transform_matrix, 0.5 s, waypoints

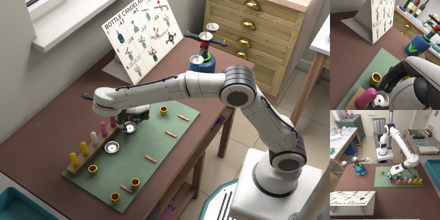R 650 32 817, 2 1 -100, -18 -98 -2, 43, tips 22 34 177, 33 99 178, 9 99 178, -14 57 94, -30 55 85. Camera 187 834 1934, 24 -62 -75, -93 -37 1
matrix: 0.983 -0.180 0.019 0.650 -0.180 -0.984 0.012 0.032 0.017 -0.015 -1.000 0.817; gripper: 0.043; thumb: 0.022 0.034 0.177; index: 0.033 0.099 0.178; middle: 0.009 0.099 0.178; ring: -0.014 0.057 0.094; little: -0.030 0.055 0.085

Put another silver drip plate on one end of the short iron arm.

matrix: 0.985 -0.173 0.019 0.651 -0.173 -0.985 0.011 0.032 0.017 -0.014 -1.000 0.816; gripper: 0.012; thumb: 0.022 0.042 0.176; index: 0.033 0.091 0.178; middle: 0.009 0.093 0.177; ring: -0.014 0.057 0.093
